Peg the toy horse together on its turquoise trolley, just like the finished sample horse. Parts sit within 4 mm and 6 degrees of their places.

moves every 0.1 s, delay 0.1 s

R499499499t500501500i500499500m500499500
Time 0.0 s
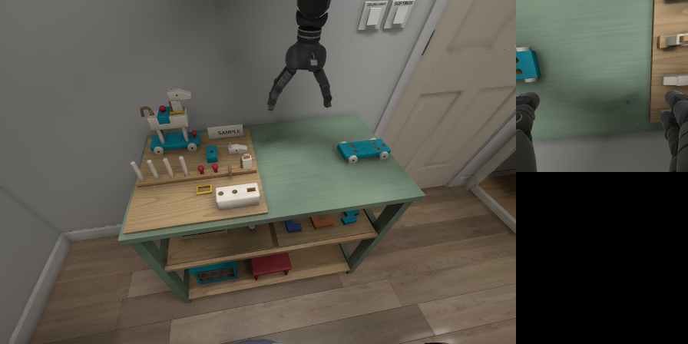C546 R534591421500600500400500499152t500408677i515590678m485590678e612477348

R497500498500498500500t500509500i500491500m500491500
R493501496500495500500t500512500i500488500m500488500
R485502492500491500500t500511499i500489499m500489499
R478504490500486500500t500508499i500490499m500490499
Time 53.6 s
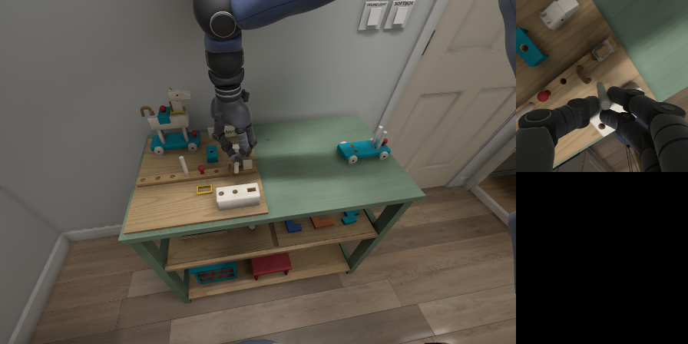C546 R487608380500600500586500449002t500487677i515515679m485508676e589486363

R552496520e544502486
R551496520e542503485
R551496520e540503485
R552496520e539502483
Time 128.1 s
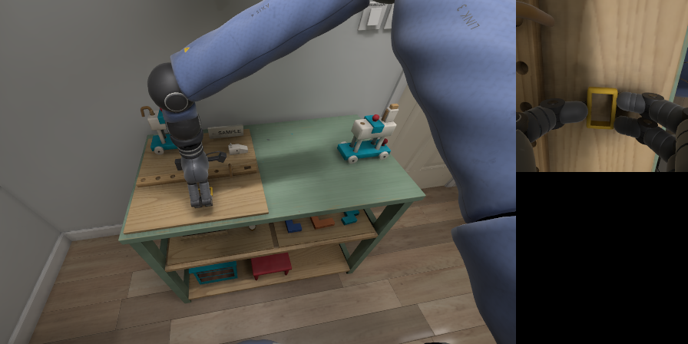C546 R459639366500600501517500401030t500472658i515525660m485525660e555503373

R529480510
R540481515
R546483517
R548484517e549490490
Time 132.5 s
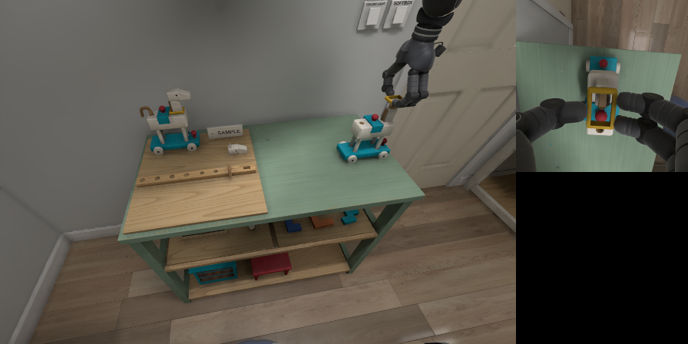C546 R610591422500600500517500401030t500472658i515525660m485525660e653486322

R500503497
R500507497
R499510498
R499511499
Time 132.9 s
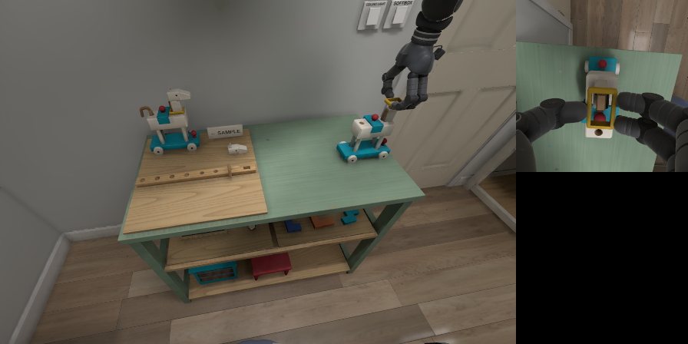C546 R610593421500600500517500401030t500472658i515525660m485525660e653487322

R499509499
R499508499
R498508499
R498511499500499500500
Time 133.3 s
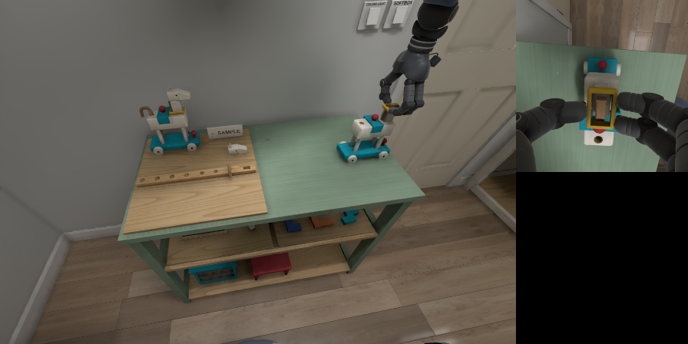C546 R610598421500600500517500401030t500472658i515525660m485525660e654489323

R499513499
R500514499
R499514499e501507504
R499513498
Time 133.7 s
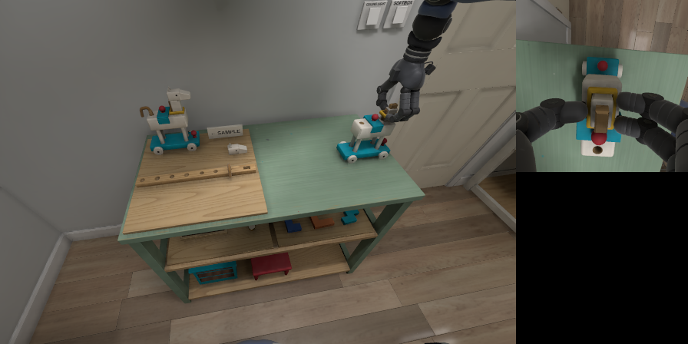C546 R610604421500600500518500402030t500472658i515525660m485525660e655492324

R499510498
R499506499
hold
R499499499
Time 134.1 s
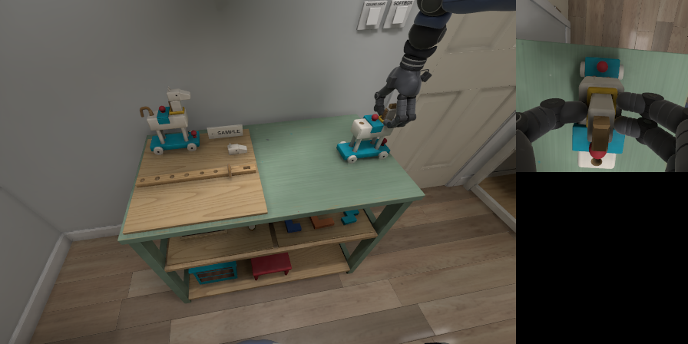C546 R610609421500600500518500402030t500472658i515525660m485525660e655494325

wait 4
Rt500501500i500498499m500498499
Rt500499500i500499500m500499500
Rt500498500i500502500m500502500
Rt500497500i500503500m500503500
Rt500496500i500505500m500505500
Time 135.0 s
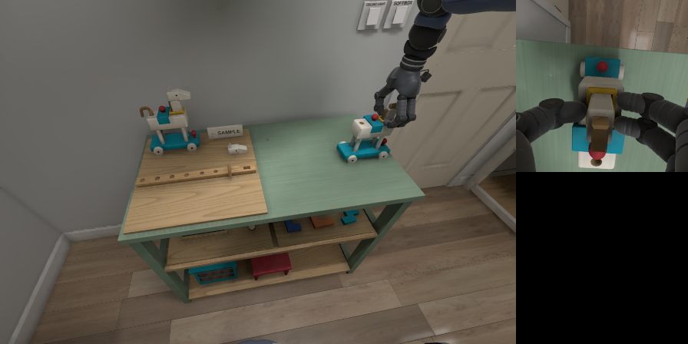C546 R610609421500600500518500402032t500471658i515525660m485525660e655494325

hold
Ri500503500m500503500
Ri500502500m500502500
Ri500502500m500502500
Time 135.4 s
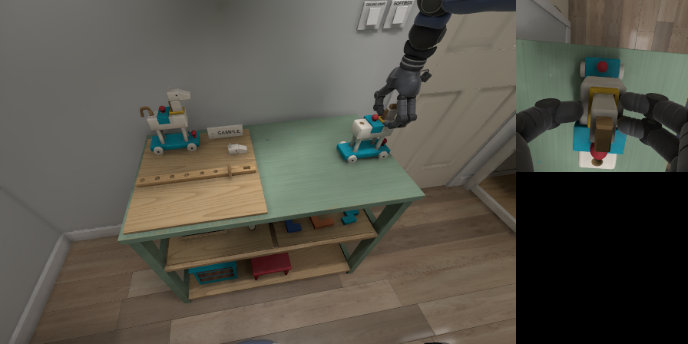C546 R610609421500600500518500402040t500467658i515530660m485530660e655494325

Rm500501500
R499496499
R499491499
R498482499m500501500
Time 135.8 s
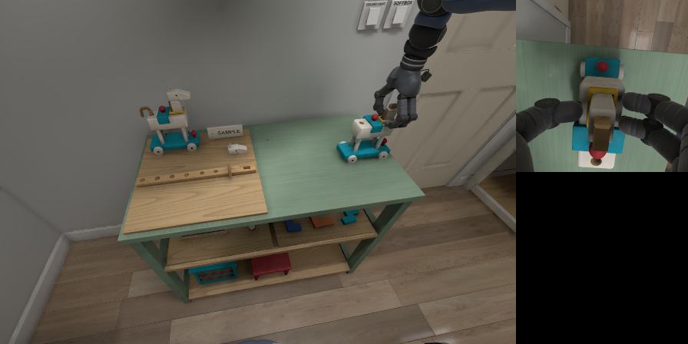C546 R610609421500600500518500402042t500467658i515531660m485531659e655494325

R497472499
R487471499
R470479499e485488508
R455491498e480491516
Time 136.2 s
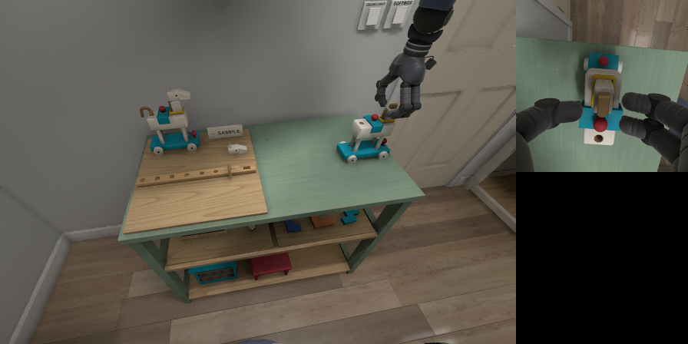C546 R608599421500600501518501402042t500467658i515531660m485531660e654491324

R448503498e479498521
R447511498500501500500e479503523
R447513498e479505523
R446512497e478505524
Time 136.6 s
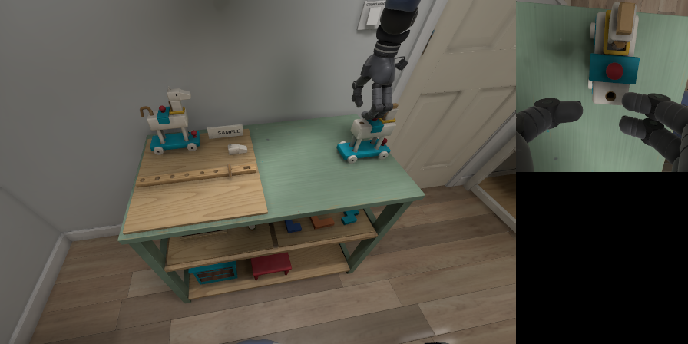C546 R585600421501600500517500401042t500467658i515531660m485531660e645487331

R446511498e476505525
R446512498e474506525
R447513498e473507524
R447513498e472508524
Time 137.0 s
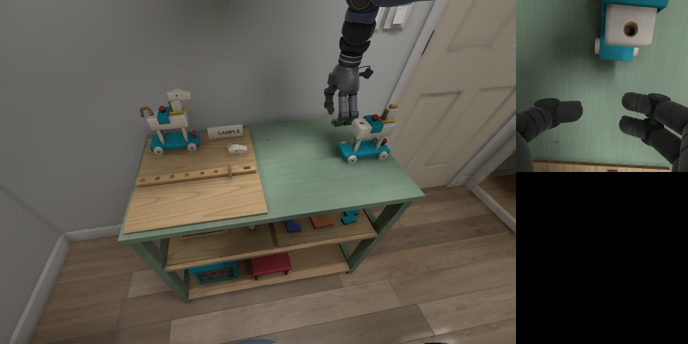C546 R563606420501600500517500401042t500467658i515531660m485531660e634488341

R447511498e471508524
R447512497500501501500e469508524
R447512498
R447513498
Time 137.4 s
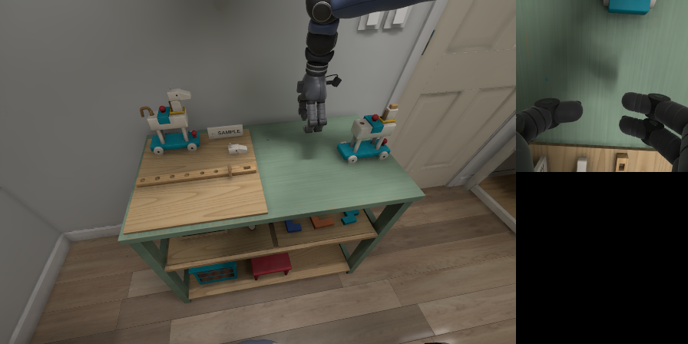C546 R541612420501600500516500401042t500467658i515531660m485531660e621490351

R446512498
R447512498e462510521
R446512498e461509519
R447512498e460512519
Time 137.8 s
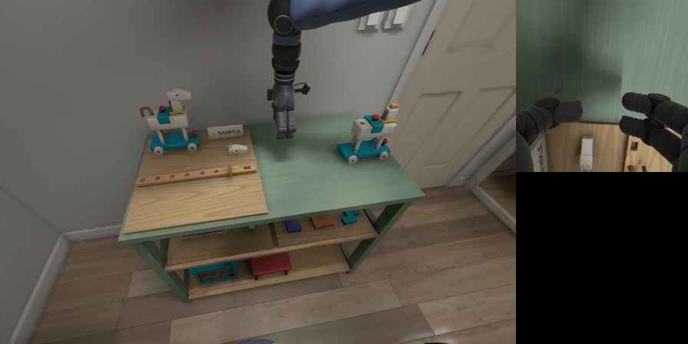C546 R518618419501600500516500401042t500467658i515531660m485531660e605494361

R447512497e459513518
R447513497e458512516
R448512498
R452511498
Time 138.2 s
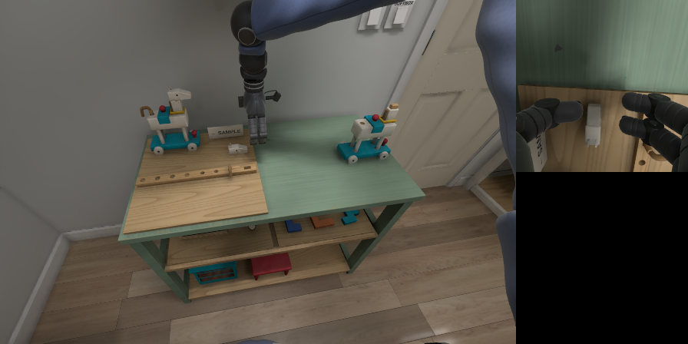C546 R496624419500600500516500401042t500467658i515531660m485531660e587497368

R459509498500501500500
R470506498
R480504498
R489501499501500501500
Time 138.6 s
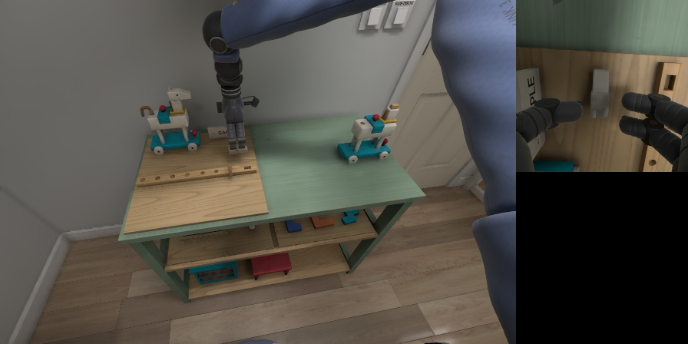C546 R481628418501600499515499401042t500467658i515531660m485531660e572502372

hold
hold
hold
R499502499
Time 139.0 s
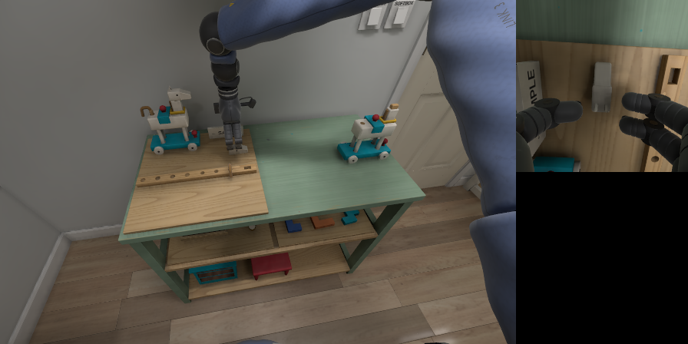C546 R479628418500600500515500401042t500467658i515531660m485531660e570503373

R499507500
R498514500500499500500
R498519500
R499520499e496513505
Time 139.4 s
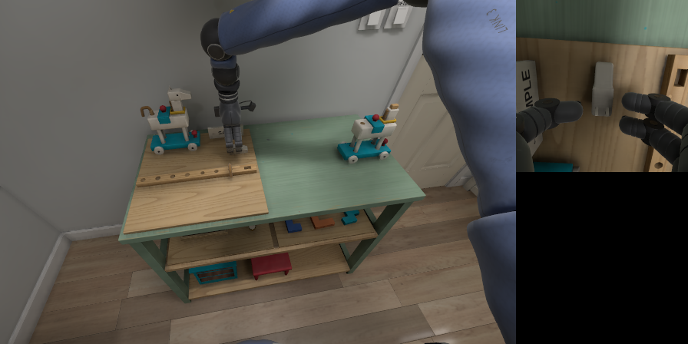C546 R479631419500600500516500401042t500467658i515531660m485531660e570505374

R499517499e497511504
R499512499e498510503
R499509499e499510503
Re499506502
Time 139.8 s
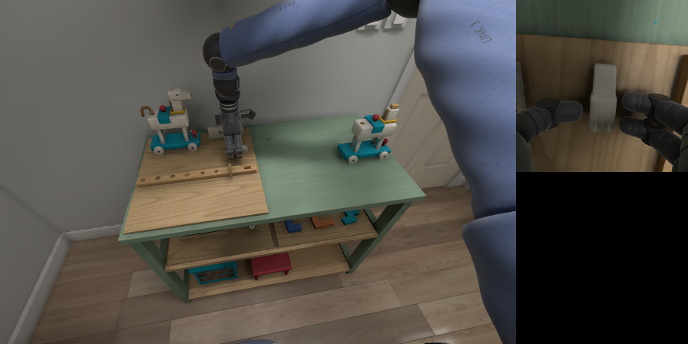C546 R479640419500600500516500401042t500467658i515531660m485531660e568509375

hold
hold
R500499499t500506500i500496500m500496500
hold
Ri500496500m500496500
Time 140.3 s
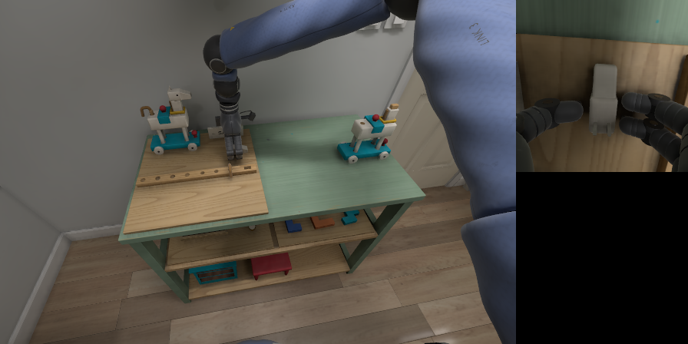C546 R479641419500600500516500401040t500468658i515531660m485531660e569510375

Rt500503500i500496500m500496500
Ri500496500m500496500
Rt500502500i500496500m500496500
Rt500503500i500496501m500496501
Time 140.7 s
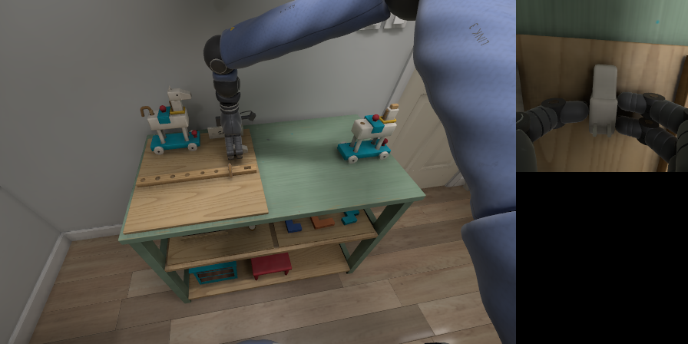C546 R479641419500600500516500401030t500473658i515525660m485526659e569510375

Rt500503500i500496501m500496501
Rt500498500i500500501m500495500
Rt500501499i500499499m500499499
Rt500504498i500497498m500498498
